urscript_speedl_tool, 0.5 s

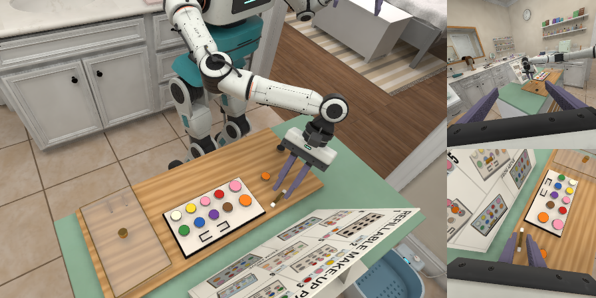R 230 643 404, -28 90 -34, -77 0 64, 26. L 493 367 976, -28 19 -94, -96 2 29, 128. Base. Camera 706, 8 76 64, 99 -10 0

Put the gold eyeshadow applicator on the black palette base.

speedl(in_tool([-0.013, -0.001, 0.034, -0.01, 0.00, 0.02]), a=5) # right
rq_move(203) # right
speedl(in_tool([0.000, 0.000, 0.000, 0.00, 0.00, 0.00]), a=5) # left
rq_move(0) # left
set_base([0.000, 0.000, 0.000])
